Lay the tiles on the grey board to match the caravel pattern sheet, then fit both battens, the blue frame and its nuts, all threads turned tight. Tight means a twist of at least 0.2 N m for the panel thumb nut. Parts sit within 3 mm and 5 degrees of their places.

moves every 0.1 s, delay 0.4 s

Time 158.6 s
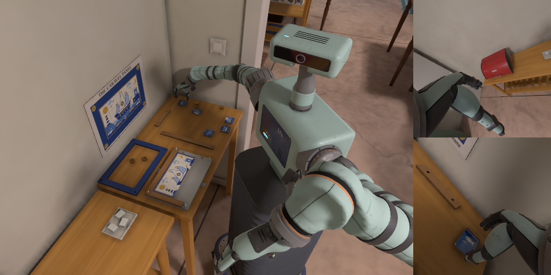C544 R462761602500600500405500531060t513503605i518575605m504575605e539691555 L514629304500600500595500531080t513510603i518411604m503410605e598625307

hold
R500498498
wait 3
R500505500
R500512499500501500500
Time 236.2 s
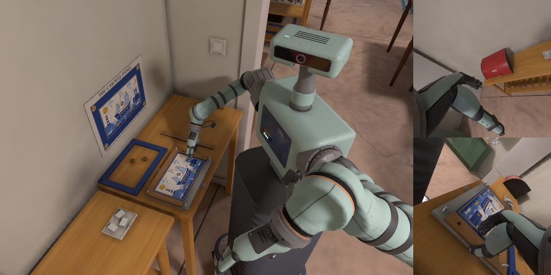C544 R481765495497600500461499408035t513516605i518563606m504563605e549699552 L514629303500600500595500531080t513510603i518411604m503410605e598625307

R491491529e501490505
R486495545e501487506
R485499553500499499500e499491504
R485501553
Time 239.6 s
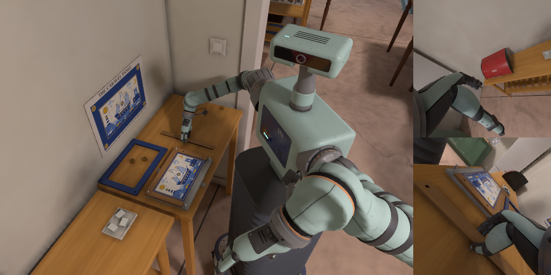C544 R473770524499600500462500408022t513521605i518555606m504556605e546699552 L514629303500600500595500531080t513510603i518411604m503410605e598625307

R505482480500486500500
R507491473500482499500
R508496469499480499500
R508498468499479500500
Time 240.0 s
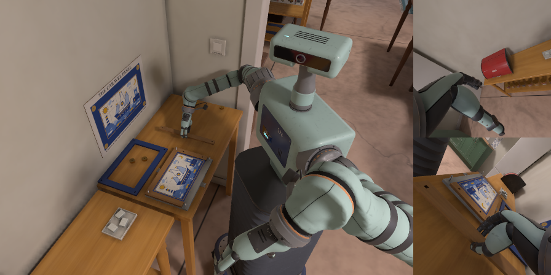C544 R473759523499600501463500407022t513522604i518555605m504556605e547691556 L514629304500600500595500531080t513510603i518411604m503410605e598625307

R508499468500478500500
R508498467500478500500
R508498467500478500500
R509498467500478499500
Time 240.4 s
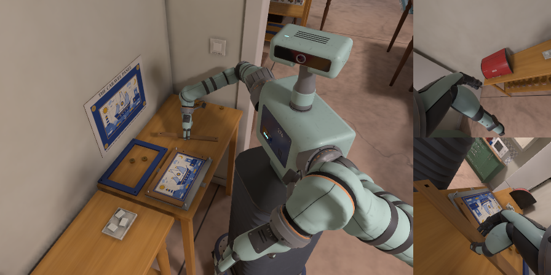C544 R476754512499600501488500401021t513522604i518555605m504556605e542689556 L514629304500600500595500531080t513510603i518411604m503410605e598625307

R508498468500478499500
R508498468499479500500
R509499467499479500500
R509499467500478500500
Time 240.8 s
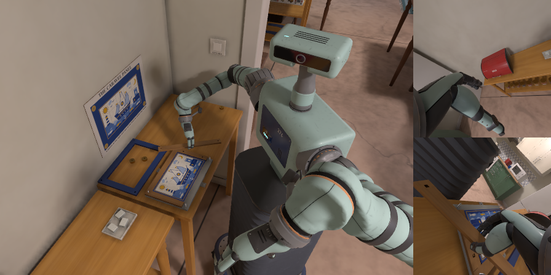C544 R479755498499600501521501402021t513522604i518555605m504556605e533692554 L514629304500600500595500531080t513510603i518411604m503410605e598625307

R508498468500478500500
R509498468500478499500e475514476
R509498467500479499500
R508499467500479500500
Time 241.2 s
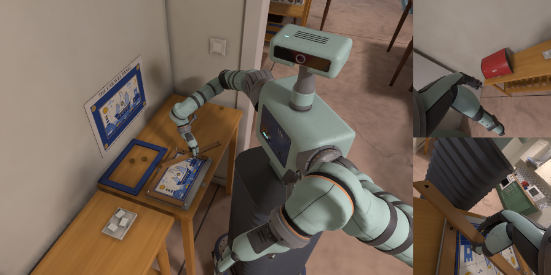C544 R482755483499600500552501415021t513522604i518555605m504556605e521696548 L514629304500600500595500531080t513510603i518411604m503410605e598625307

R509500468499479500500
R508501473499481500500t502507499i499496499
R506503481500487500500
R503505489500493500500
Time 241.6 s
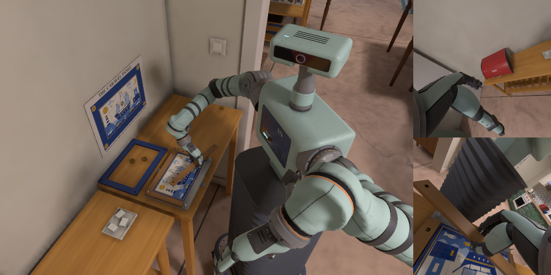C544 R486755469500600501578501437021t513522604i518555605m504556605e510702537 L514629303500600500595500531080t513510603i518411604m503410605e598625307

R502507496
R501507500
hold
Rt499506498
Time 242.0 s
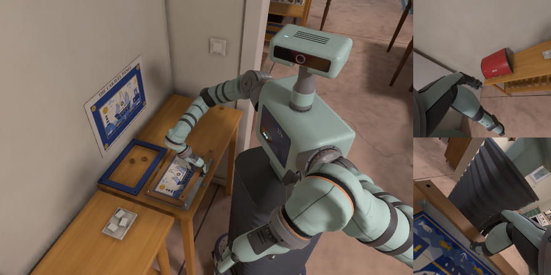C544 R489756457500600501592501460021t514522605i517555605m504556605e501705526 L514629303500600500595500531080t513510603i518411604m503410605e598625307

hold
hold
R502498501498497501500
R502498502497494502500
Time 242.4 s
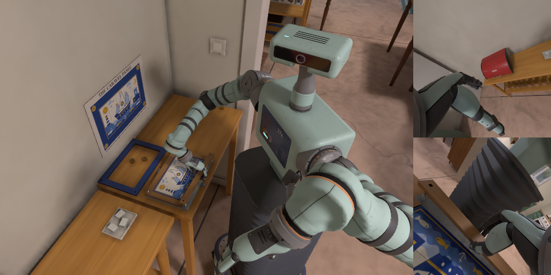C544 R489759455500600500593500462021t514522605i517555605m504555605e501707524 L514629303500600500595500531080t513510603i518411604m503410605e598625306

R501500501498496502500
R501501501
R501501501
R501501501
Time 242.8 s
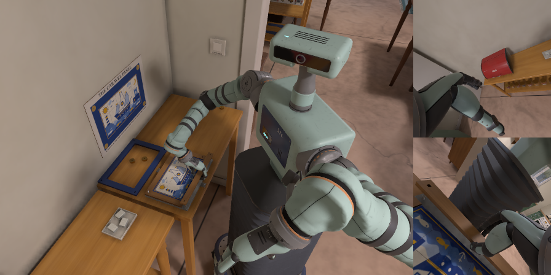C544 R489759455499600499593501464021t513521604i517555605m504555605e501707524 L514629303500600500595500531080t513510603i518411604m503410605e598625306

R501501501499500500500
R501501501
hold
hold
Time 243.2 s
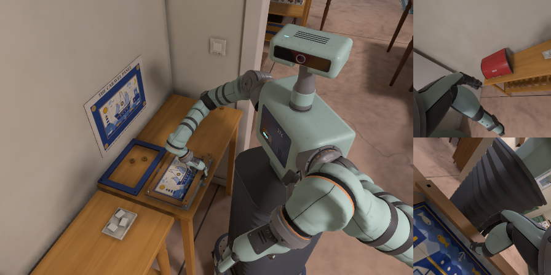C544 R489760456497600498594502467021t513521604i517555605m504555605e502708524 L514629303500600500595500531080t513510603i518411604m503410605e598625306

hold
hold
R501500501
hold
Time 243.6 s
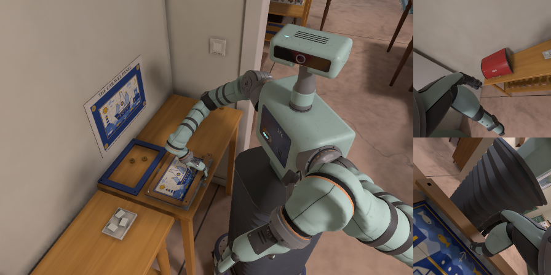C544 R489761456497600497594501467021t513521604i517555605m504555605e502708524 L514629303500600500595500531080t513510603i518411604m503410605e598625306

hold
R500501501499501499500
R500502501499502499500
R500499501
R501496501
R501494501499500500500
R500493501
R500495500
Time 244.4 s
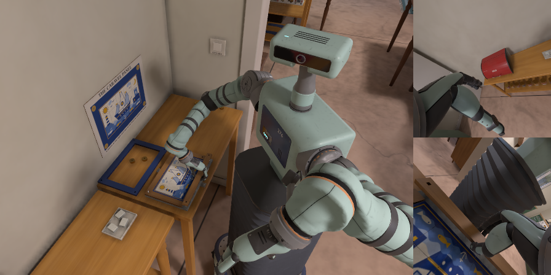C544 R489761456498600496594500466021t513521604i517555605m504555605e503708525 L514629303500600500595500531080t513510603i518411604m503410605e598625306

R501497500
hold
hold
R500500501499501500500
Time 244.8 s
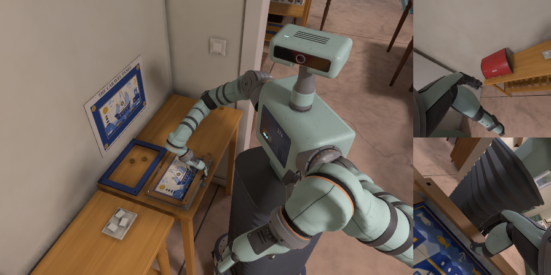C544 R489759456498600495594500466021t513521604i517555605m504555605e502708525 L514629303500600500595500531080t513510603i518411604m503410605e598625307

R501501501499502501500e506505501
R501501500499502501500
R501501500
R501501501
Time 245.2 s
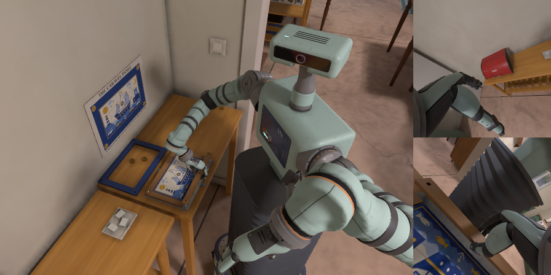C544 R489759456498600495594500466021t513521604i517555605m504555605e502707525 L514629303500600500595500531080t513510603i518411604m503410605e598625306

R501501501
R500501501
R500501501
R501501501499500500500
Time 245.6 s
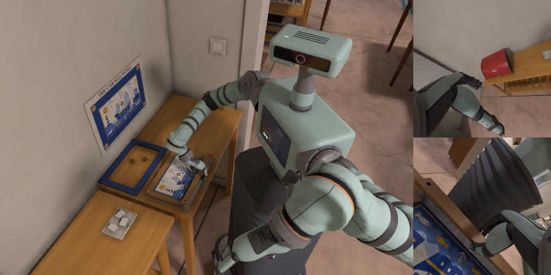C544 R489760456498600494593500463021t513521604i517555605m504555605e504709525 L514629303500600500595500531080t513510603i518411604m503410605e598625307

hold
hold
hold
hold
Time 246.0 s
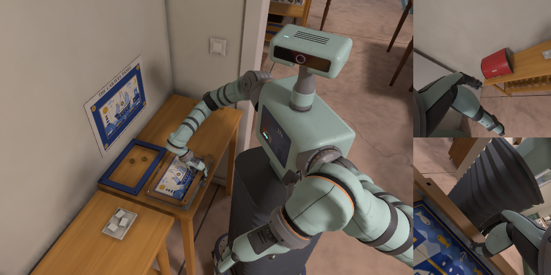C544 R489761456498600494593500463021t513521604i517555605m504555605e504709525 L514629303500600500595500531080t513510603i518411604m503410605e598625307

R501499500501499501500
R501500500
R500501500501500500500
R500502500501500499500
R501502500501500499500
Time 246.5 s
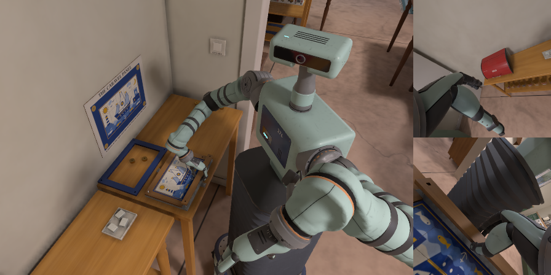C544 R489761456498600493593500463021t513521604i517555605m504555605e505710525 L514629303500600500595500531080t513510603i518411604m503410605e598625307

R501503501
R501503501501500500500
R502503500
R501502500
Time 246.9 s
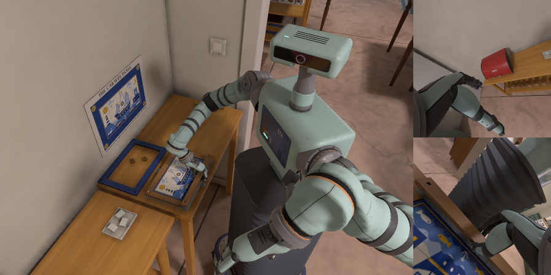C544 R489762456498600495593500464021t513521604i517555605m504555605e504710524 L514629303500600500595500531080t513510603i518411604m503410605e598625307

R501501501
hold
hold
hold
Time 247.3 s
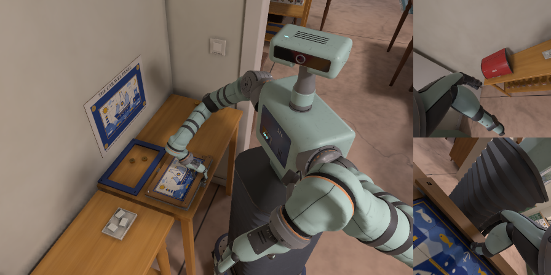C544 R489764455498600496593500464021t513521604i517555605m504555605e504711524 L514629303500600500595500531080t513510603i518411604m503410605e598625307

Rt500503500i500498500m500499500
Rt499500500i500499500m500499500
Rt500499500i500501500m500501500
Rt500499500i500502500m500502500
Rt500498500i500503500m500503500
Rt500497500i500503500m500503500
Rt500497500i500504500m500504500
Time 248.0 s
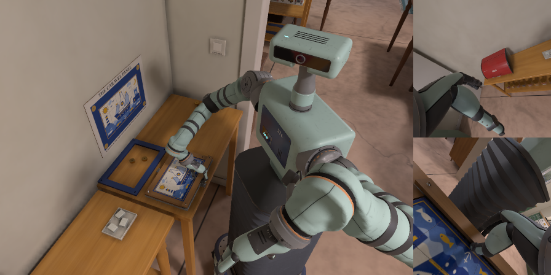C544 R489765455498600496593500464023t513520604i517555606m503555605e504711524 L514629303500600500595500531080t513510603i518411604m503410605e598625307

Ri500504500m500504500
hold
hold
Rm500501500
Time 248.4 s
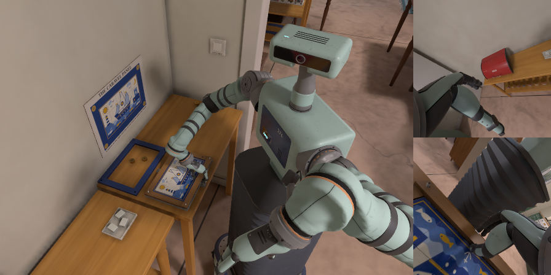C544 R489765455498600496593500464029t512517604i517559605m503559605e504711524 L514629303500600500595500531080t513510603i518411604m503410605e598625307

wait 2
R500494500t500499500i500502500m500501500
R500490500
R500492498
R499495493500500501500
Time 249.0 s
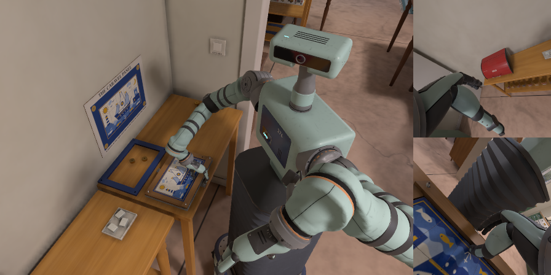C544 R489765455498600496593500464034t512516604i517562606m503563605e504711524 L514629303500600500595500531080t513510603i518411604m503410605e598625307

R493497479502501503500
R487499465503501504500
R484499458503501505500
R485498459503501505500e484504459
